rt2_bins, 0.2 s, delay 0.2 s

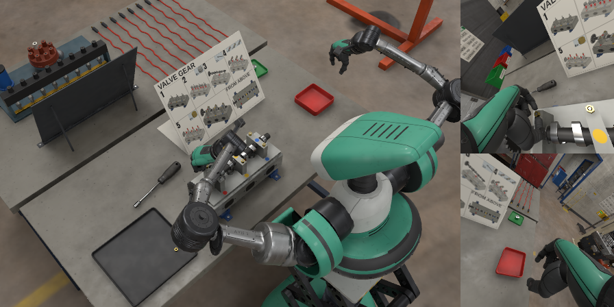R 472 -400 251, -1 0 -100, 97 -26 -1, 22, tips 15 21 124, 16 72 125, 6 44 74, -10 40 66, -21 39 60. L 487 196 154, -2 0 -100, -89 -46 1, 7, tips 18 -31 106, 18 -63 108, 6 -44 72, -10 -41 63, -21 -39 57. Base. Camera -257 697 1404, 47 -38 -80, -65 -76 -2

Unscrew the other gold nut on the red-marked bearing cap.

0 128 128 128 128 128 128 196 128 128 128 128 128 128 128 128 128 128 128 128 128 128 128 128 128 128 128 128 55 236 128 128 128 128 128 128 128 128 128 128 128 129 128 128 128 128 128 128
